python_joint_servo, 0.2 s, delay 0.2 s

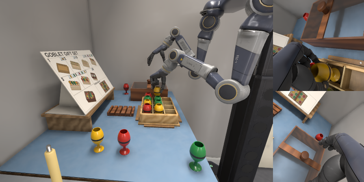R joints 28 12 -5 132 15 -108 -13, 383 -277 253, 0 0 -100, 100 0 0, 96, tips 15 -12 123, 21 106 124, 4 106 125, -13 107 122, -28 104 102. L joints -25 12 -24 99 -5 -73 2, 389 -85 116, 10 11 -99, -71 71 0, 27, tips 15 -17 124, 15 -72 125, 7 -45 63, -10 -43 56, -22 -42 51. Torso joints 684. Base. Camera 440 719 364, 9 -95 -30, -100 -9 -1
right.servo_j([0.493, 0.217, -0.095, 2.297, 0.265, -1.893, -0.231])
right.gripper.move(0.096)
right.move_thumb(0.015, -0.012, 0.123)
right.move_index(0.021, 0.106, 0.124)
right.move_middle(0.004, 0.106, 0.125)
right.move_ring(-0.013, 0.107, 0.122)
right.move_little(-0.028, 0.104, 0.102)
left.servo_j([-0.435, 0.203, -0.426, 1.723, -0.095, -1.276, 0.040])
left.gripper.move(0.027)
left.move_thumb(0.015, -0.017, 0.124)
left.move_index(0.015, -0.072, 0.125)
left.move_middle(0.007, -0.045, 0.063)
left.move_ring(-0.010, -0.043, 0.056)
left.move_little(-0.022, -0.042, 0.051)
torso.move(0.684)
base.move(0.000, 0.000, 0.000)

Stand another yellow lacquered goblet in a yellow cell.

left.servo_j([-0.428, 0.157, -0.426, 1.627, -0.115, -1.137, 0.046])
left.gripper.move(0.012)
left.move_thumb(0.015, -0.023, 0.124)
left.move_index(0.015, -0.066, 0.125)
left.move_middle(0.007, -0.045, 0.066)
left.move_ring(-0.010, -0.042, 0.058)
left.move_little(-0.021, -0.041, 0.053)
